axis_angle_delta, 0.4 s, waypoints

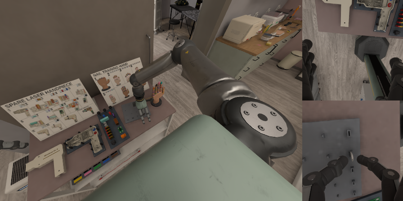R 485 -218 48, -15 3 -99, -96 23 16, 14, tips 0 -17 145, 23 101 131, 0 15 146, -23 103 129. L 427 339 390, 0 0 -100, 0 -100 0, 126, tips 0 76 145, 23 -74 147, 0 -74 147, -23 -74 147. Base. Head -35 53. Camera 116 -42 746, 49 -34 -80, -57 -82 0

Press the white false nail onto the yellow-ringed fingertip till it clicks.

right position: 0.0 0.0 -0.2; rotation: 0.22 0.53 0.82 0.5; gripper: 0.6; thumb: 0.0 0.5 0.0; index: 0.0 0.2 -0.2; middle: 0.0 -0.4 0.0; ring: 0.0 0.0 0.0
left position: 0.0 -0.1 0.0; rotation: 0.24 -0.97 0.07 0.1
base: 0.0 0.0 0.0
